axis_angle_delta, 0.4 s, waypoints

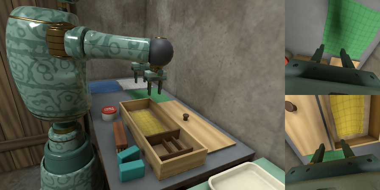R 472 -135 931, -1 0 -100, -100 1 1, 50. L 476 74 932, 0 -1 -100, 100 0 0, 50. Base. Camera 79 -863 1263, 37 84 -39, 92 -39 3

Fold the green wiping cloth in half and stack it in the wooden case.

right position: 6.6 12.5 -7.1; rotation: 0.06 -0.69 0.72 0.7
left position: 7.1 12.6 -6.9; rotation: 0.09 -0.71 0.70 0.7
base: 0.0 0.0 0.0
